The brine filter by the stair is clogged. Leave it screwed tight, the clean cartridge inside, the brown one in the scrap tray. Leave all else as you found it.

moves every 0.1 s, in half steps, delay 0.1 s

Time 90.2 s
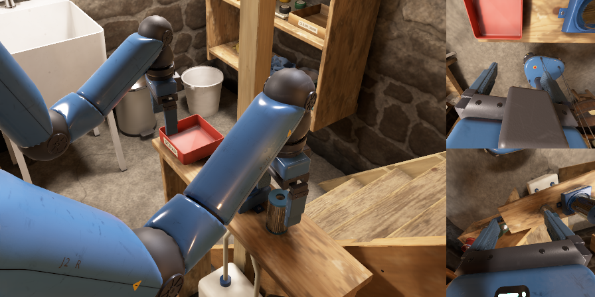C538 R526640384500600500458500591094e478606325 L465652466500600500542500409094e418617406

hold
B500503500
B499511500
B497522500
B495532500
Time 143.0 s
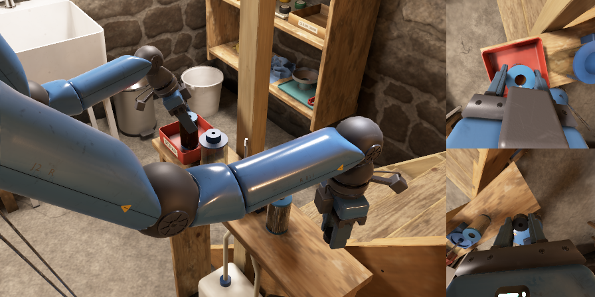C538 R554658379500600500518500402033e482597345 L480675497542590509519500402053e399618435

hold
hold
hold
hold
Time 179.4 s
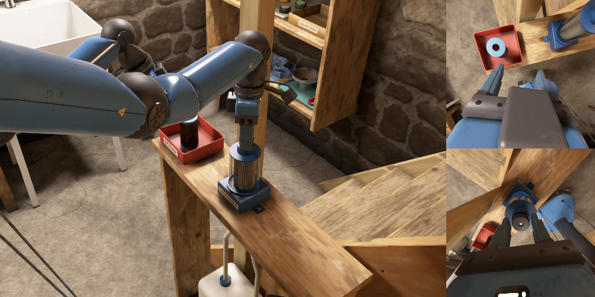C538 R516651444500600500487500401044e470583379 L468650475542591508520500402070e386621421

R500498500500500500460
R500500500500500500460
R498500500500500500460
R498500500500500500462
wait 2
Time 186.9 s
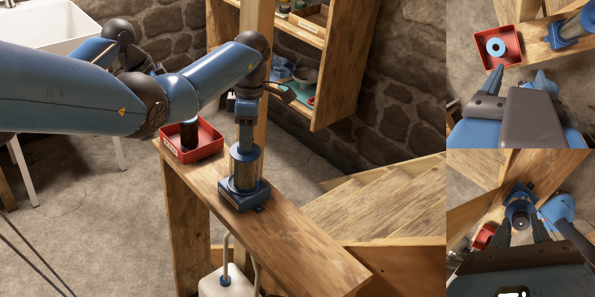C538 R515651444500600500486500401043e469583379 L468650475542591508520500402070e386621421

hold
R500498502502500498467
hold
R500498502500524500500
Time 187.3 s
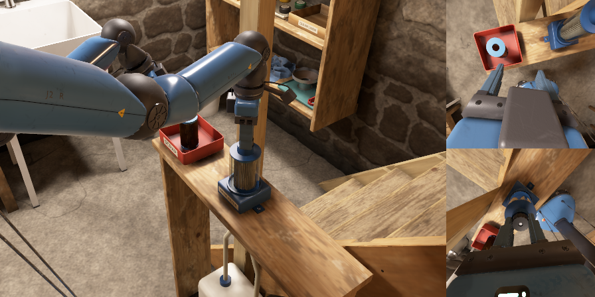C538 R515651444500600500486500401032e469584379 L468650475542591508520500402070e386621421

R500498502500568500500
R500498502500600500500
R500498500500610500500
R500498500500610500500
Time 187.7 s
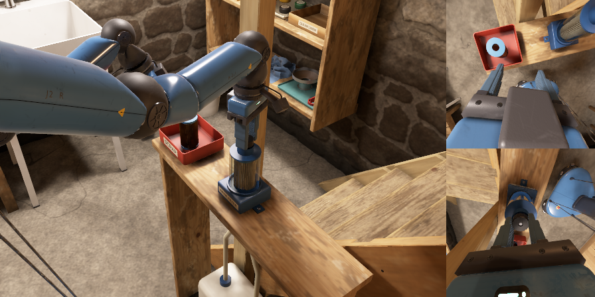C538 R515651444500600500437500423032e469583379 L468650475542591508520500402070e386621421

R500498502500608500500
R500498502500608498500
R500498502500610498500
R500498502500610500500
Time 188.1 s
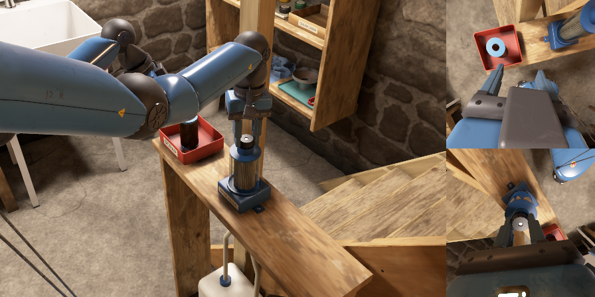C538 R515651444500600500400500495032e469584379 L468650475542591508520500402070e386621421

R500498502500608498500
R500498502500608498500
R500498502500610500500
R500498502500610500500
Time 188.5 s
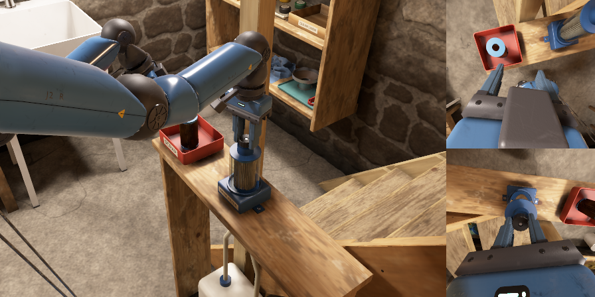C538 R515651444500600500429499570032e469584379 L468650475542591508520500402070e386621421

R500498502500608500500
R500498502500608500500
R500498502498608500500
R500498502498610500500
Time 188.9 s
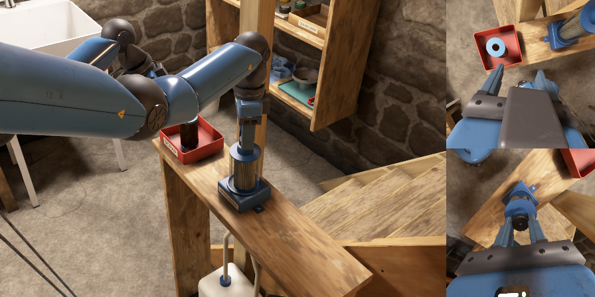C538 R515651444500600500503500600032e469584379 L468650475542591508520500402070e386621421

R500498502500610500500
R500498500500608500500
R500498500500608500500
R500498502500610500500
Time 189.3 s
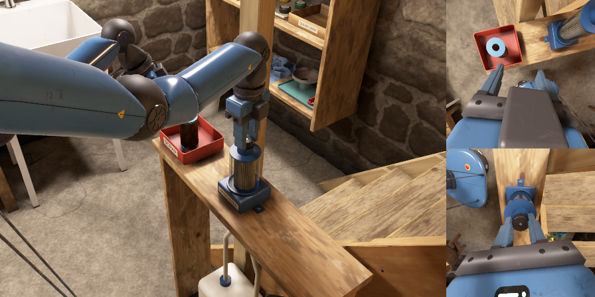C538 R515651444500600500576500565032e469584379 L468650475542591508520500402070e386621421

R500498502500610500500
R500498502500608500500
R500498502500608500500
R500498502500584500500
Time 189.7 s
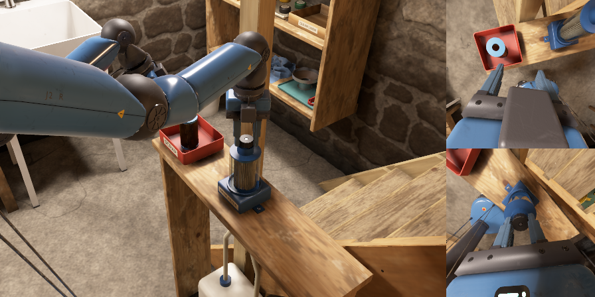C538 R515651444500600500599500488032e469584379 L468650475542591508520500402070e386621421

R500498500500540500500
hold
hold
R500498502500500500511
hold
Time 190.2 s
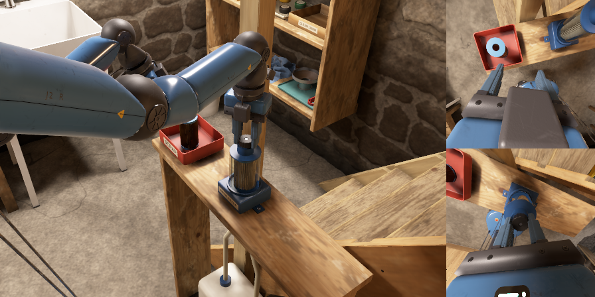C538 R515651444500600500592500461032e469584379 L468650475542591508520500402070e386621421

hold
hold
R500502498500492500500
R500500498500454500500
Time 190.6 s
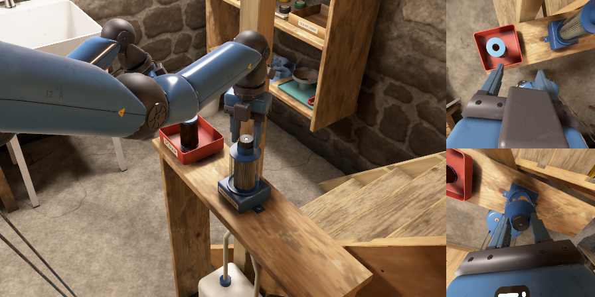C538 R515651444500600500592500460043e469584379 L468650475542591508520500402070e386621421

R498500498500414500500
R498500500500396500500
R500500500500392500500
R500498500500390500500
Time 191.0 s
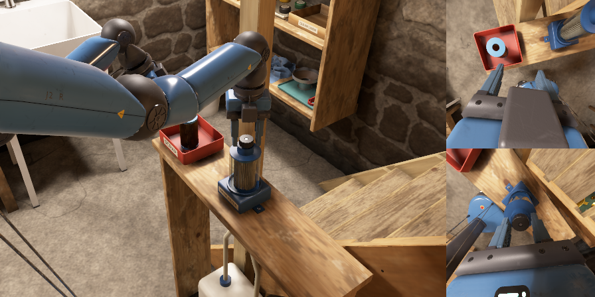C538 R515651444500600500599500514043e469584379 L468650475542591508520500402070e386621421

R500500500498390500500
R500500500498392500500
R500498500500392500500
R500500498500392502500
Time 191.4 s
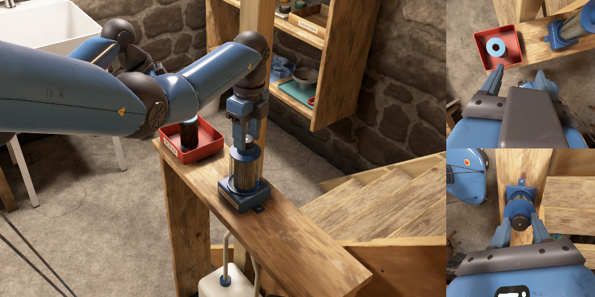C538 R516651444500600500556500583043e469583379 L468650475542591508520500402070e386621421

R498500498500390502500
R500498500500390500500
R500500500500392500500
R500500500500392500500
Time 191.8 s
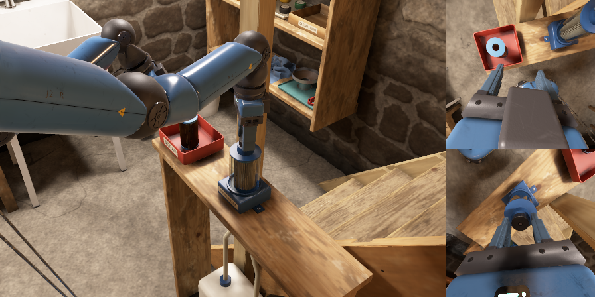C538 R516651444500600500477500597043e469583379 L468650475542591508520500402070e386621421

R500498500500392500500
R498500500500392500500
R498500500500390500500
R500500498500390500500
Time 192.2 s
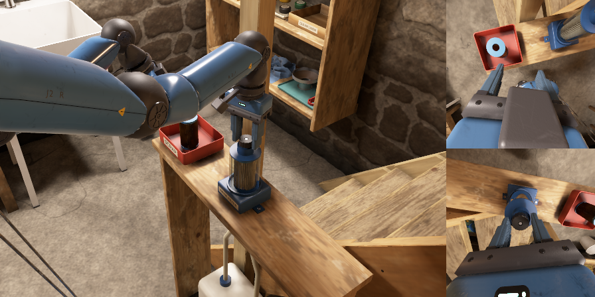C538 R516651444500600500413500549043e469583379 L468650475542591508520500402070e386621421

R500498500500392500500
R500498500500392500500
R500500500500392500500
R500500500500392500500
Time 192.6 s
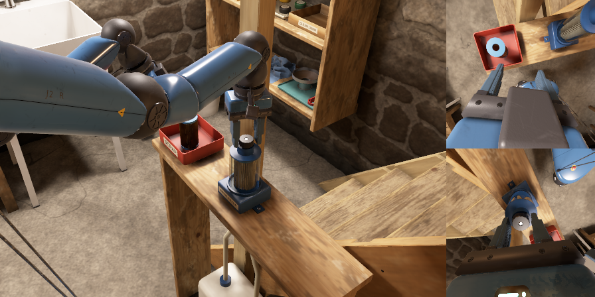C538 R515651444500600500405500468043e469584379 L468650475542591508520500402070e386621421

R500498500500392500500
R500498500500390500500
R500500500500398500500
R498500500500436500500
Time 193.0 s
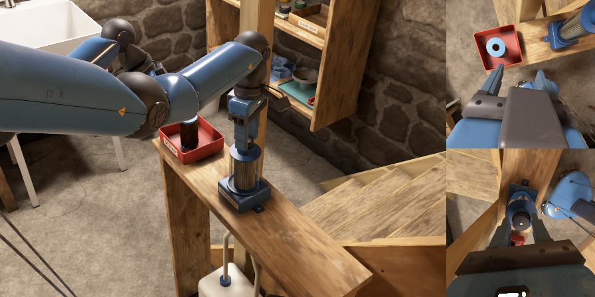C538 R516651444500600500459500409043e470583379 L468650475542591508520500402070e386621421

hold
hold
hold
R500500498500500500460
R500500498500500500460
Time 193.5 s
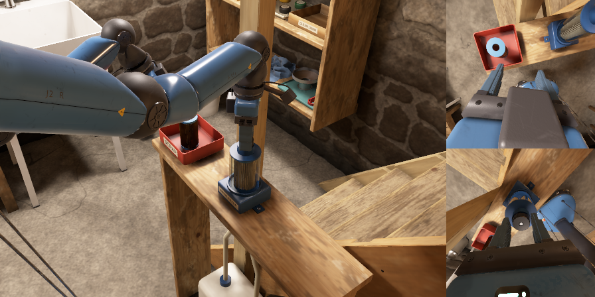C538 R515651444500600500486500401043e469583379 L468650475542591508520500402070e386621421

R500500500500500500460
R500498500500500500462
hold
hold
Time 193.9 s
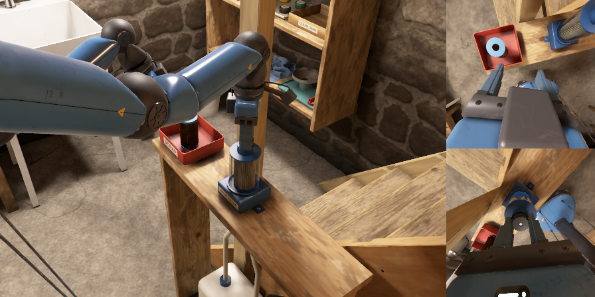C538 R515651444500600500487500401033e469583379 L468650475542591508520500402070e386621421

R500498502500526500500
R500498502500570500500
R500498502500598500500
R500498502500608500500
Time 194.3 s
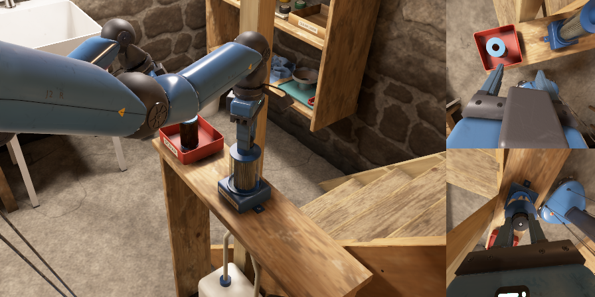C538 R515651444500600500454500411033e469583379 L468650475542591508520500402070e386621421

R500498502500608498500
R500498502500608498500
R500498502500610500500
R500498502500610500500
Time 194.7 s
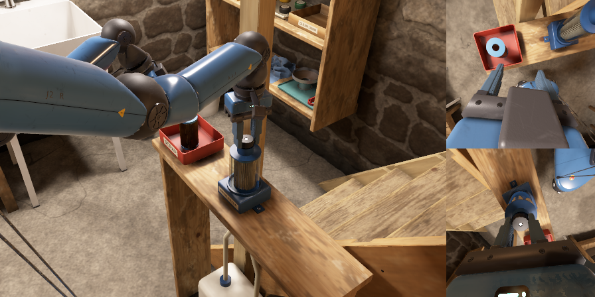C538 R515651444500600500403500474033e469584379 L469650475542591508520500402070e386621421

R500498502500608498500
R500498502500608498500
R500498502500610500500
R500498502500610500500
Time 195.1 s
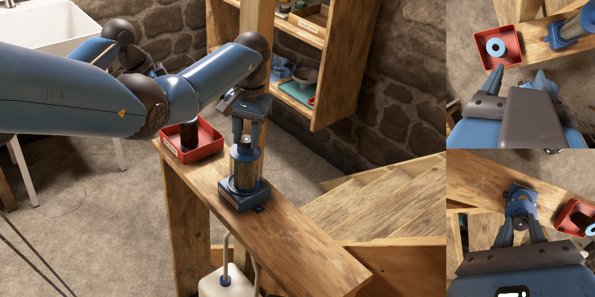C538 R515651444499600500416499554033e469584379 L469650475542591508520500402070e386621421

R500498502500608498500
R500498502500608500500
R500498502500610500500
R500498502498610500500
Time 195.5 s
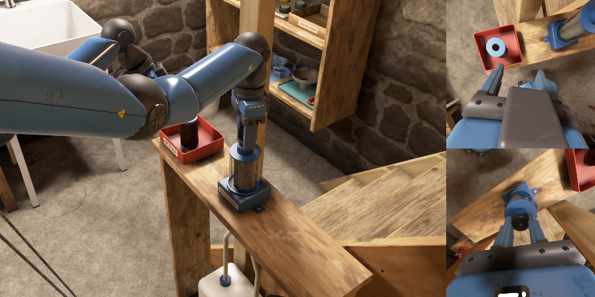C538 R515651444500600500483500599033e469584379 L468650475542591508520500402070e386621421

R500498502498608500500
R500498502500608500500
R500498500500610500500
R500498500498608500500
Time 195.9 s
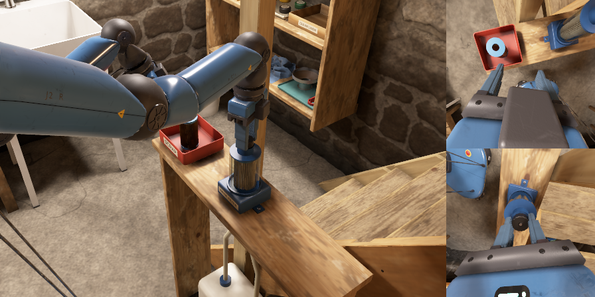C538 R515651444500600500561500579033e469584379 L468650475542591508520500402070e386621421

R500498500498608500500
R500498502500610500500
R500498502500610500500
R500498502500610500500
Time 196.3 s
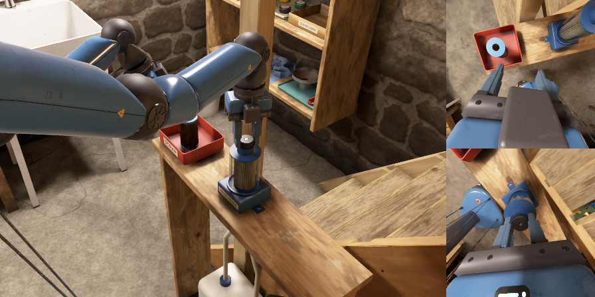C538 R515651444500600500600500509033e469584379 L468650475542591508520500402070e386621421

R500500500500586500500
R500500498500544500500
hold
hold
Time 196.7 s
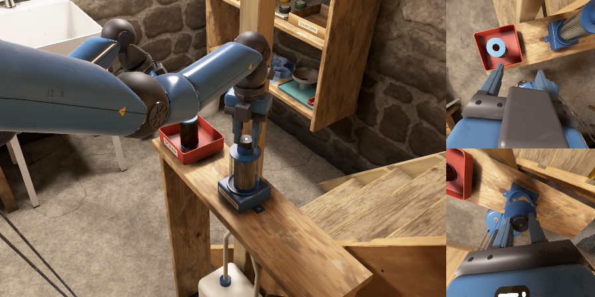C538 R516651444500600500593500462033e470583379 L468650475542591508520500402070e386621421

R498500498500504500539
hold
hold
hold
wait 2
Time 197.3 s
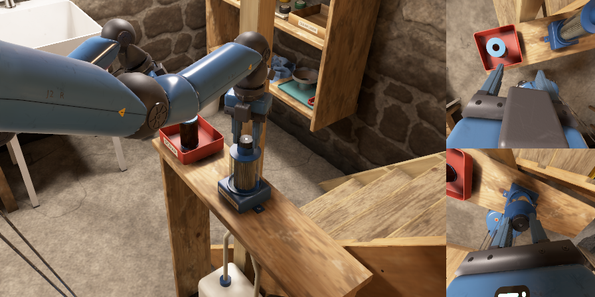C538 R516651444500600500592500461044e469584379 L468650475542591508520500402070e386621421

R500498500
hold
R500496500
R500484500
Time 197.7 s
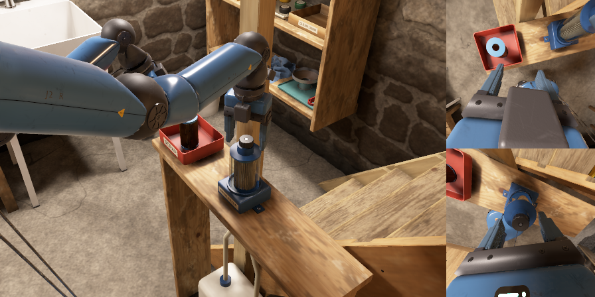C538 R515651444500600500592500460072e469584379 L468650475542591508520500402070e386621421

R503470496
R514458476503500496500
R526456452505500493500
R539474425508500491500
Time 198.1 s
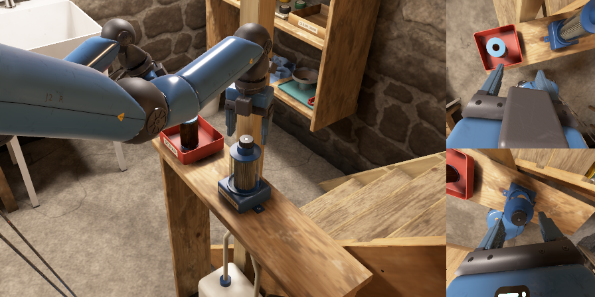C538 R517645442501600501592499461072e469586377 L468650475542591508520500402070e386621421

R549492411510500489500
R551502409510500489500
R548502417508500489500
R537500437505500493500
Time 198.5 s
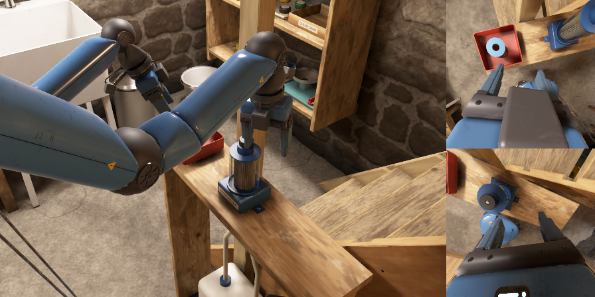C538 R527642425509599509592495460072e468599363 L468650475542591508520500402070e386621421

R521500461503500496500
R509500483
R503500496500500498500
hold
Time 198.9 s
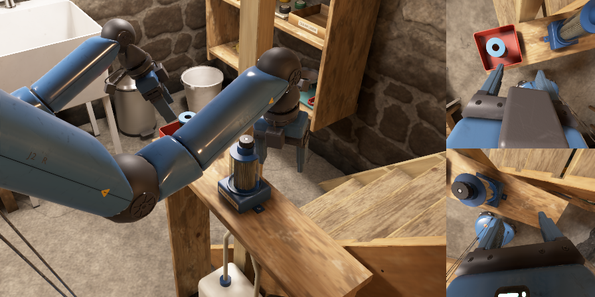C538 R532642415512599512591493460072e467603356 L468650475542591508520500402070e386621421

hold
hold
hold
hold
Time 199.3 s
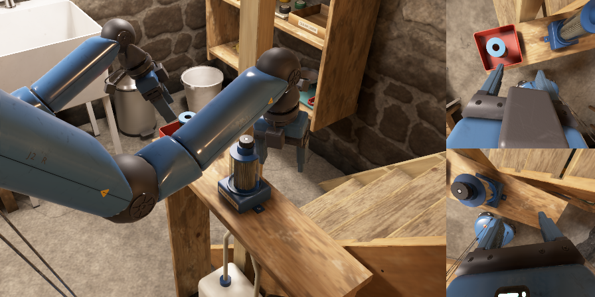C538 R533642415513598512591493460072e467603356 L468650475542591508520500402070e386621421

hold
hold
hold
hold
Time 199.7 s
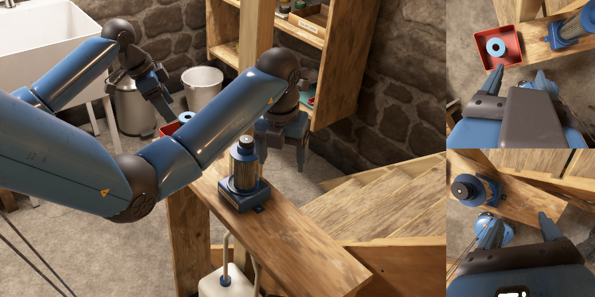C538 R533642415513598512591493460072e467603356 L468650475542591508520500402070e386621421

hold
hold
hold
hold
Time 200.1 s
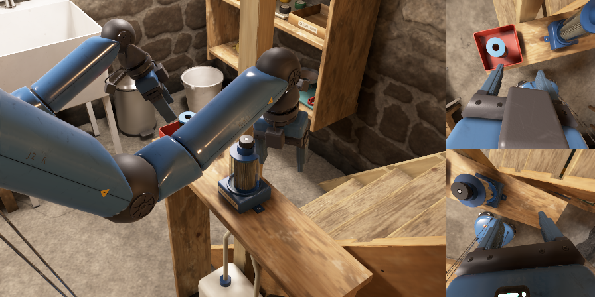C538 R533642415513598512591493460072e467603356 L468650475542591508520500402070e386621421

done
